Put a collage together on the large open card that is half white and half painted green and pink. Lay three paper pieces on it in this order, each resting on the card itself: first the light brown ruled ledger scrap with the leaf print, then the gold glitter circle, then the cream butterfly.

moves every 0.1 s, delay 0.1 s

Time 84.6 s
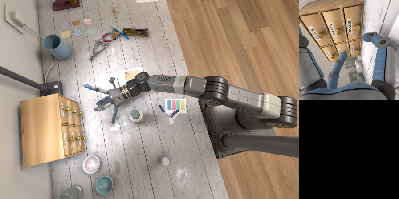C577 R446656278412515454545559433126t500398602i544500623m500600605r486500623e559625287

R500497500
R501494497501500501500
R504493488500495501500
R508496480500491501500
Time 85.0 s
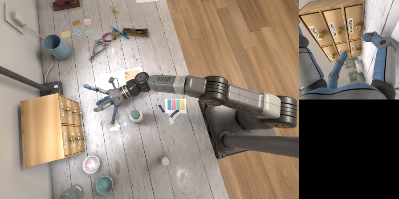C577 R446655276413515453545559433126t500398602i544500623m500600605r486500623e559624287

R507500482500493500500
R505501489500496500500
R503502495
R502503498
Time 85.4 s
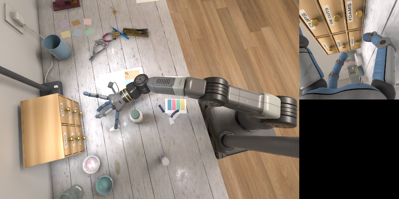C577 R448655270417514446551559438126t500398602i544500623m500600605r486500623e559624286

hold
R501501504
R500500526501506500500
R499500550501512500500
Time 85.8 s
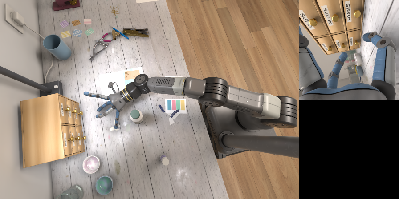C577 R448656274416515448549559436126t500398602i544500623m500599606r486500623e559625288

R499500561501515501500
R500500557501515501500
R501500535501509501500
hold
